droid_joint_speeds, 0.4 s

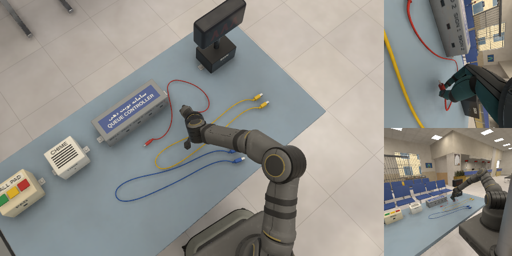R joints 44 57 50 98 64 -38 -123, 599 -91 29, 8 -45 -89, 98 17 0, 1, tips 13 30 105, 13 48 106, 6 38 53. Torso joints 530. Base. Camera 190 163 1183, 30 -18 -94, -52 -85 0

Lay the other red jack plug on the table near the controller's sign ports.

[-0.66, 0.35, -0.02, -0.72, 0.51, -1.07, 0.49, 1.00, 0.000, 0.000, 0.000, 0.000, 0.000, 0.000, 0.000, 0.000, 0.000, 0.003, 0.000, 0.000, 0.000]
